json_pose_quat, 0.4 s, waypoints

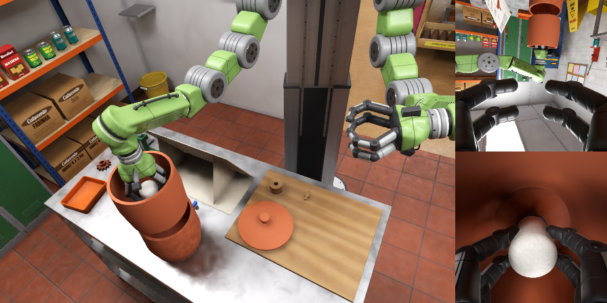R 622 -461 281, -1 1 -100, 46 -89 -1, 31, tips 21 -21 145, 18 26 146, -18 26 146, -18 -23 145. L 555 43 474, 1 -98 -18, 100 2 -7, 30, tips 18 23 131, 18 -23 131, -18 -23 130, -18 23 131. Base. Camera 1069 -49 936, -67 -24 -70, -20 97 -14
{"right": {"position": [0.622, -0.461, 0.281], "rotation": [0.005, -0.971, -0.239, 0.002], "gripper": 0.031, "thumb": [0.021, -0.021, 0.145], "index": [0.018, 0.026, 0.146], "middle": [-0.018, 0.026, 0.146], "ring": [-0.018, -0.023, 0.145]}, "left": {"position": [0.555, 0.043, 0.474], "rotation": [0.438, 0.523, 0.564, -0.465], "gripper": 0.030, "thumb": [0.018, 0.023, 0.131], "index": [0.018, -0.023, 0.131], "middle": [-0.018, -0.023, 0.130], "ring": [-0.018, 0.023, 0.131]}, "base": [0.000, 0.000, 0.000]}

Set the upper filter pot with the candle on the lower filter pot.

{"right": {"position": [0.621, -0.461, 0.288], "rotation": [0.004, -0.971, -0.239, 0.000], "gripper": 0.017, "thumb": [0.019, 0.008, 0.131], "index": [0.018, -0.018, 0.123], "middle": [-0.018, -0.017, 0.123], "ring": [-0.018, 0.017, 0.123]}, "left": {"position": [0.554, 0.044, 0.476], "rotation": [0.439, 0.523, 0.564, -0.465], "thumb": [0.018, 0.023, 0.132], "ring": [-0.018, 0.023, 0.130]}, "base": [0.001, 0.000, 0.000]}
